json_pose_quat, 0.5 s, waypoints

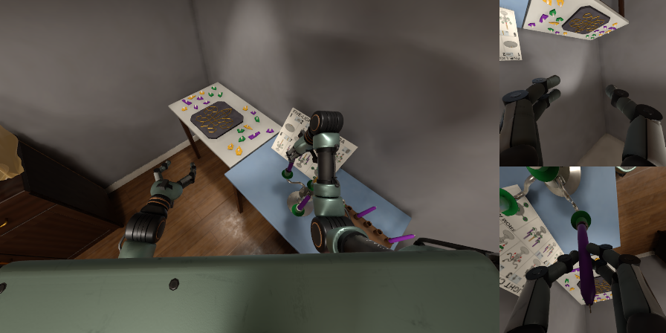R 532 -200 1109, 19 14 -97, -42 91 5, 5, tips 0 -12 145, 12 13 146, -12 8 146. L 451 243 1176, 96 -8 -25, 13 98 17, 68, tips 0 43 146, 12 -41 147, -12 -42 147. Base. Camera 122 -2 1683, 54 -1 -84, -2 -100 0
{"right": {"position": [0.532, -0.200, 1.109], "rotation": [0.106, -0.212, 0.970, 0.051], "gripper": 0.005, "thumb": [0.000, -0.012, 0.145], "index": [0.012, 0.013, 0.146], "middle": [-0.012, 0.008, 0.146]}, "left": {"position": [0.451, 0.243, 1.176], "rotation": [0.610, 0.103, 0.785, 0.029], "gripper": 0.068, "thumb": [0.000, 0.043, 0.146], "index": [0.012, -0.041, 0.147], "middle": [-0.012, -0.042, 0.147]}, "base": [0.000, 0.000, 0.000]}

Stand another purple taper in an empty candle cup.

{"right": {"position": [0.532, -0.200, 1.106], "rotation": [0.103, -0.212, 0.971, 0.049], "gripper": 0.000, "thumb": [0.000, 0.002, 0.138], "index": [0.012, -0.002, 0.139], "middle": [-0.012, -0.001, 0.142]}, "left": {"position": [0.451, 0.244, 1.176], "thumb": [0.000, 0.044, 0.146]}}
